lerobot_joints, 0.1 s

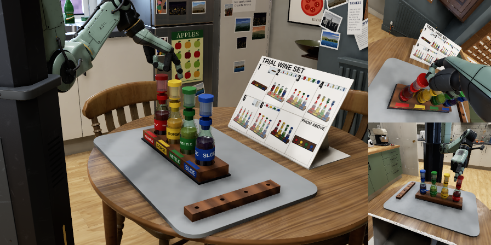R joints 8 -2 120 -31 -96 49, 485 -149 248, 0 0 -100, 41 -91 0, 0, tips 41 93 114, 37 132 145, 7 48 78, -13 45 71. Torso joints 793. Base. Camera -754 -533 576, 91 22 -35, 23 -97 0
{"j1.pos": 7.6, "j2.pos": -2.2, "j3.pos": 120.4, "j4.pos": -31.1, "j5.pos": -95.8, "j6.pos": 49.0, "grip.pos": 0, "thumb_x.pos": 41.3, "thumb_y.pos": 93.0, "thumb_z.pos": 113.6, "index_x.pos": 36.8, "index_y.pos": 131.7, "index_z.pos": 144.9, "middle_x.pos": 6.6, "middle_y.pos": 47.8, "middle_z.pos": 77.5, "ring_x.pos": -13.0, "ring_y.pos": 45.3, "ring_z.pos": 70.9, "t1.pos": 793.1, "forward.pos": 0.0, "left.pos": 0.0, "turn_left.pos": 0.0}

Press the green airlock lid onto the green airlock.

{"j1.pos": 7.7, "j2.pos": -1.8, "j3.pos": 121.7, "j4.pos": -31.1, "j5.pos": -97.1, "j6.pos": 47.8, "grip.pos": 0, "thumb_x.pos": 41.8, "thumb_y.pos": 93.7, "thumb_z.pos": 113.9, "index_x.pos": 37.0, "index_y.pos": 131.6, "index_z.pos": 145.5, "middle_x.pos": 6.6, "middle_y.pos": 47.9, "middle_z.pos": 77.5, "ring_x.pos": -13.0, "ring_y.pos": 45.3, "ring_z.pos": 70.8, "t1.pos": 793.1, "forward.pos": 0.3, "left.pos": 0.0, "turn_left.pos": 0.0}
